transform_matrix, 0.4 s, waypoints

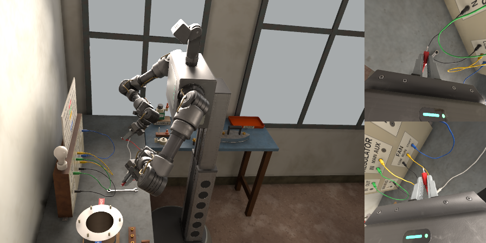R 355 -81 223, 65 -1 -76, -51 -74 -43, 12. L 359 190 125, 51 3 -86, 55 -78 30, 12. Base. Camera 401 1463 1317, -20 -83 -52, -98 16 12
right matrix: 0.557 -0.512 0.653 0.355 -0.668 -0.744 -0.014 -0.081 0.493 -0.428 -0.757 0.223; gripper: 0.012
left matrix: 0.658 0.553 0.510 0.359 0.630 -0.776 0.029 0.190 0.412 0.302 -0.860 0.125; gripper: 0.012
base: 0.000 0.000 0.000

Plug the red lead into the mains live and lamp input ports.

right matrix: 0.686 -0.283 0.670 0.402 -0.559 -0.795 0.236 0.058 0.466 -0.537 -0.704 0.257; gripper: 0.000
left matrix: 0.781 0.343 0.523 0.399 0.472 -0.871 -0.134 0.229 0.409 0.351 -0.842 0.120; gripper: 0.000
